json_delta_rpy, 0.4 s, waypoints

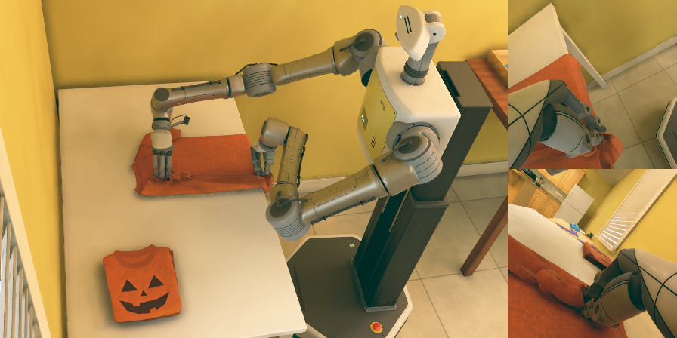R 725 -137 804, 3 47 -88, 5 88 47, 0, tips 17 43 135, 26 56 136, 6 56 136, -11 51 132. L 382 -138 805, -9 33 -94, -24 91 34, 0, tips 18 -48 133, 28 -57 137, 3 -51 135, -12 -50 131. Base. Camera 811 1280 2365, -18 -66 -72, -98 14 12

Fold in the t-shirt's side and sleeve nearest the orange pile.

{"right": {"position": {"x": -0.6, "y": 0.2, "z": -2.6}, "rotation": {"roll": -0.3, "pitch": 0.0, "yaw": -0.1}, "thumb": {"thumb_x": 5.3, "thumb_y": 39.1, "thumb_z": -21.4}, "index": {"index_x": -6.5, "index_y": -22.8, "index_z": -11.5}, "middle": {"middle_x": -0.4, "middle_y": -12.4, "middle_z": -6.9}, "ring": {"ring_x": 0.0, "ring_y": 0.7, "ring_z": -0.9}}, "left": {"position": {"x": -0.1, "y": -0.3, "z": -0.2}, "rotation": {"roll": -0.2, "pitch": 0.0, "yaw": 0.4}, "thumb": {"thumb_x": 3.7, "thumb_y": -33.1, "thumb_z": -19.2}, "index": {"index_x": -9.4, "index_y": 25.5, "index_z": -12.3}, "middle": {"middle_x": 2.4, "middle_y": 10.3, "middle_z": -6.5}, "ring": {"ring_x": 0.0, "ring_y": -1.6, "ring_z": 0.3}}, "base": {"forward": 0.4, "left": 0.0, "turn_left": 0.0}}
